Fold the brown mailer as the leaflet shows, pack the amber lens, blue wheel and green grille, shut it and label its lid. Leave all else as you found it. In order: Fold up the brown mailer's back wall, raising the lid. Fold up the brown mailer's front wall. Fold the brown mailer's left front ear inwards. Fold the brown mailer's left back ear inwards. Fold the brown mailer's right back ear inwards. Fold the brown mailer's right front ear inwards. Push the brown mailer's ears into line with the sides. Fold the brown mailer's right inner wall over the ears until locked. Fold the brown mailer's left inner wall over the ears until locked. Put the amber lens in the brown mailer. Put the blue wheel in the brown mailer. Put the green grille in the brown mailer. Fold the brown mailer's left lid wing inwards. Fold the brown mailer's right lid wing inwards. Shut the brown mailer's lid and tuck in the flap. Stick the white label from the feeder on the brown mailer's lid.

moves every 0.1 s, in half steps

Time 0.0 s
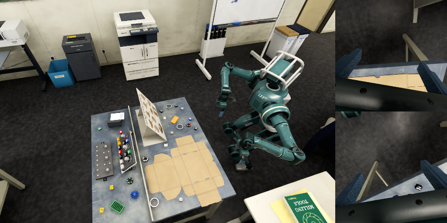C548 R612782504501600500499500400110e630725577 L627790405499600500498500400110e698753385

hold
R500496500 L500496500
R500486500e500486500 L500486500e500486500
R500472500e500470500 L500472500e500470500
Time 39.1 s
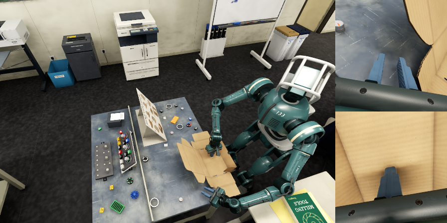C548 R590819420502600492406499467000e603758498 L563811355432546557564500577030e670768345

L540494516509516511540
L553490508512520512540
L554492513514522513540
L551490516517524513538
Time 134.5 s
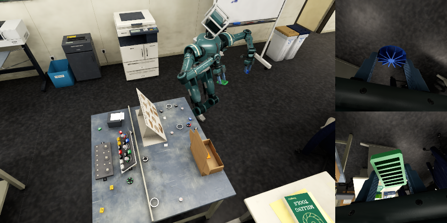C548 R621741548536587465570500572050e536729546 L716780646510598486581500559053e713719730

B563537475
B561536475
B559535476
B556533477
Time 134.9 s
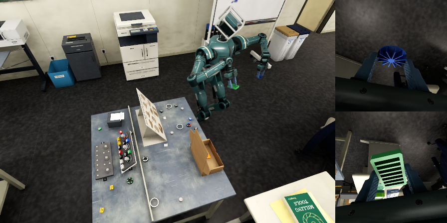C548 R640742534533587463575500567050e555729538 L742780625509598485585500553053e746719709

B552531479
B548529480
B543526483
B537523485
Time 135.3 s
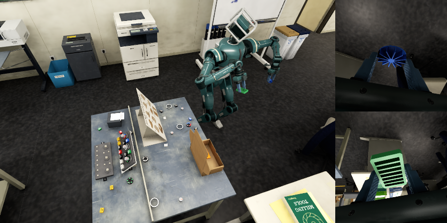C548 R654742522531587461578500562050e570729531 L761780607508599485588500548053e770719690

B531519487
B525515490
B518510493
B510506496
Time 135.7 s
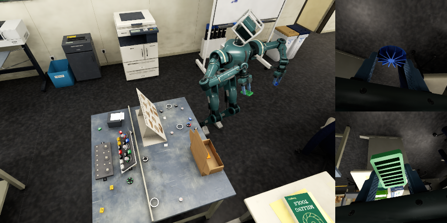C548 R660742516530587460580500560050e578729527 L769780598508599485589500545053e783719680

B504503497
B503502496
B506504491
B511507484
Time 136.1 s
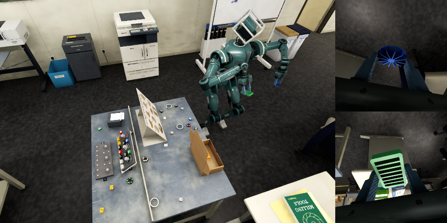C548 R660742515529587460581500559050e578729527 L771780595508598484590500544053e786719677

B516510477
B521513471
B525516464
B529518459
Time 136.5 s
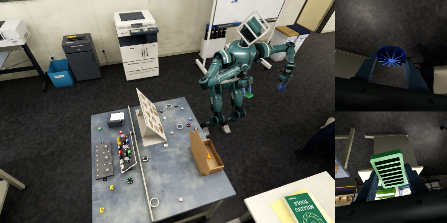C548 R658742510526587457586500551050e578729528 L776780579506598484594500535053e797719661

B533520453
B537521448
B540523443
B543525438
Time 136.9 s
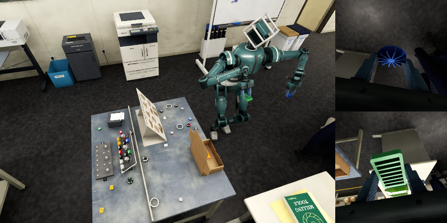C548 R654742500519587454593500537050e577729531 L781780551504598483598500520053e814719630

B546527434
B549528430
B552530426
B555531422
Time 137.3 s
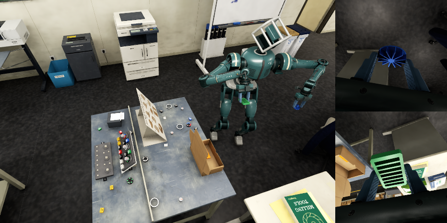C548 R646742490508587451599500516050e578729536 L781780512500598483600500499053e829719584

B557532420
B559532418
B560533416
B561534414
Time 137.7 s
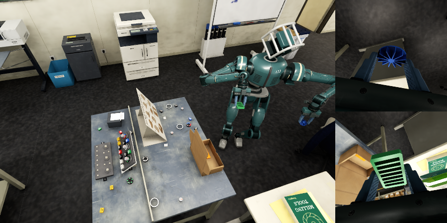C548 R634742479496587450600500492050e579729541 L771780468496598483597500475053e835719527

B562534413
B562534413
B562534412
B562534412
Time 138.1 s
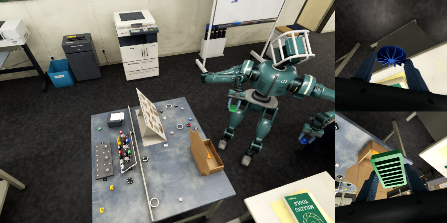C548 R620742472483587453594500467050e582729545 L748780426492598485587500451053e826719466

B561534414
B560534415
B559533417
B558532419
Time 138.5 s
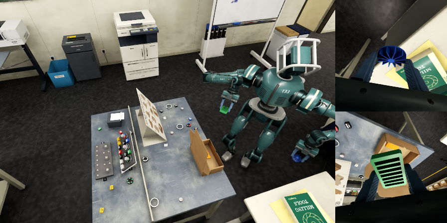C548 R604742468472587458583500444050e586729549 L718780392488598487572500431053e802719412

B556531422
B553530425
B550528428
B547527432
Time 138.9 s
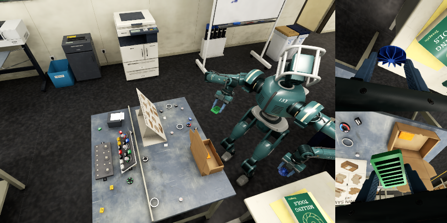C548 R590742469464587465569500428050e590729551 L684780370486598490555500417053e770719369

B545526436
B541524442
B538522447
B533520452
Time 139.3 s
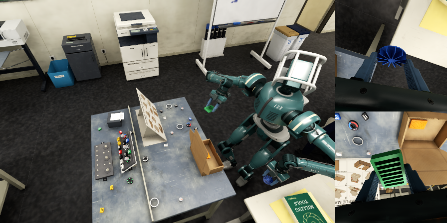C548 R579742471459587472556500417050e593729553 L655780358484598493541500409053e739719342

B530518456
B526516463
B522514469
B517511475
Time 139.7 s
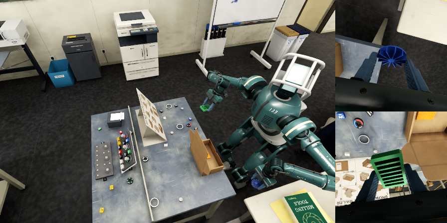C548 R573742473456587477547500412050e596729553 L637780352484599495531500405053e716719327

B512508481
B508505487
hold
hold
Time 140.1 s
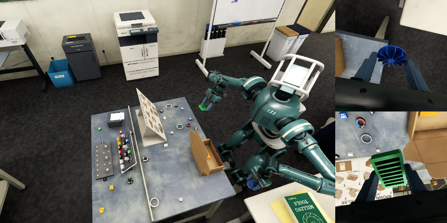C548 R571742474455587478544500410050e597729553 L631780352483598495528500404053e708719322

hold
hold
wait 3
B500501499
B501502498
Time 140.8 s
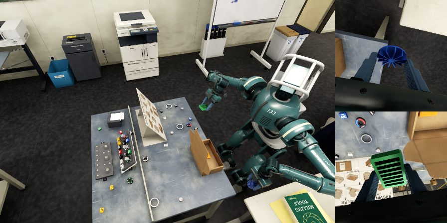C548 R571742475455587478544500410050e597729553 L631780352483598495528500404053e708719322

B502503497
B503504496
B503504495
B503505494
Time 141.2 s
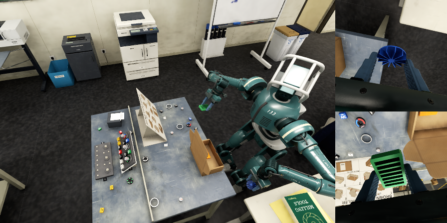C548 R571742474455587478543500410050e597729553 L630780351483598495527500404053e706719321

B503506493
B504507492
B505507491
B505508491
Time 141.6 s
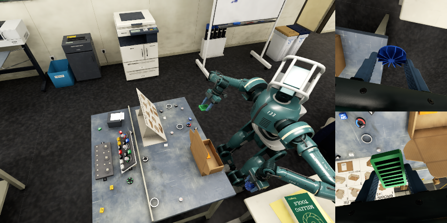C548 R570742474454587479541500409050e599729552 L626780349483598496524500403053e702719317

B505508491
B505509490
B506509489
B506509489
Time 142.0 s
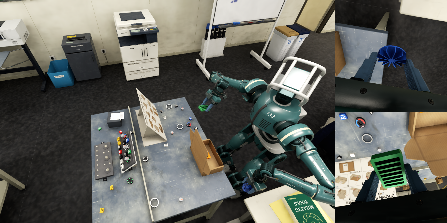C548 R570742473454587481538500408050e600729550 L622780347483598496522500402053e697719313

B506509489
B506509489
B506509490
B506509490
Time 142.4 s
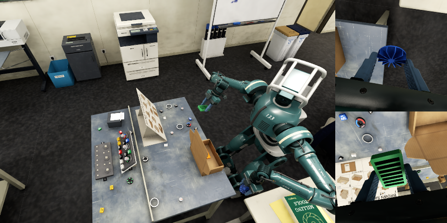C548 R569742472453587482535500406050e602729548 L617780344483598497518500402053e691719308

B505509490
B505509490
B505508490
B505508491
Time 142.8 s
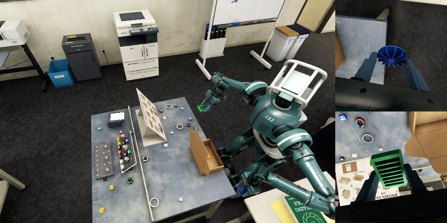C548 R568742472453587484532500405050e603729547 L613780342483598497516500401053e685719304

B505507492
B504507492
B504506493
B503505494
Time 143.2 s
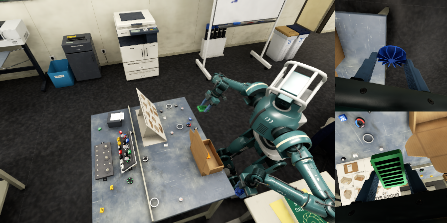C548 R568742471452587485530500405050e605729545 L609780341483598498513500401053e681719300

B503504495
B502504496
B502503497
B501502498
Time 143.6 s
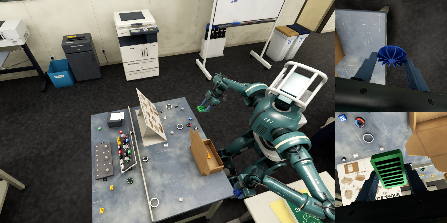C548 R567742471452587485529500404050e605729544 L607780340483598498512500401053e678719299

hold
hold
hold
hold
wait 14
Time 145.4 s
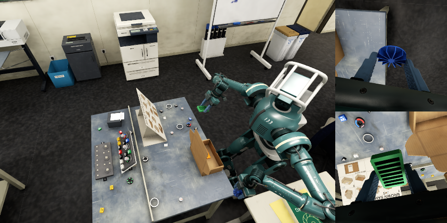C548 R567742471452587485529500404050e605729544 L607780340483598498512500401053e678719299

B496497505
B486490518
B475481532
B467475542
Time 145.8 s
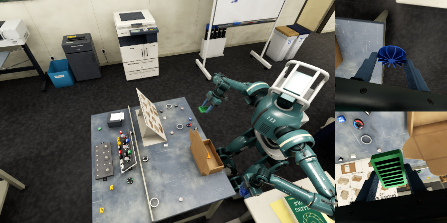C548 R571742469453587483535500406050e605729545 L619780341483598497518500402053e689719303

B467475542
B474481533
B487490517
hold
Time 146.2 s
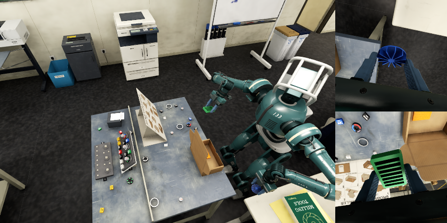C548 R578741469455586479542500409050e604729547 L636780345483598495526500403053e711719314

hold
hold
hold
hold
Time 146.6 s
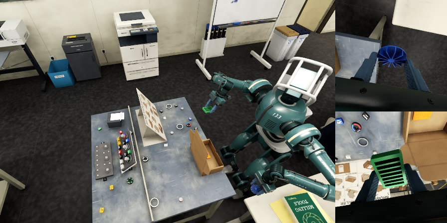C548 R577742469455587479542500409050e604729547 L635780345483598495526500403053e710719314

hold
L482502520501502502500
L462506543499504503500
L444508563499506505500
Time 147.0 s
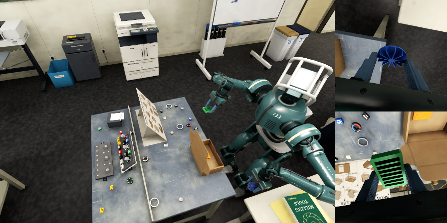C548 R577742469455587479542500409050e604729547 L629781351482598495524500403053e705723313

L435508575499506505500
L431510580500506507500
L429510581500508507500
L430510582500508507500
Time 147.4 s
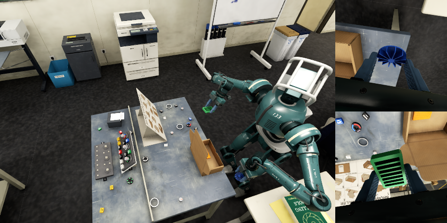C548 R577742469455587479542500409050e604729547 L615783367477597496519500402053e683736315

L428510583500508507500e392542542
L428510583500508507500e398534548
L428510583500508507500e406530553
L430510582500508507500e412526560
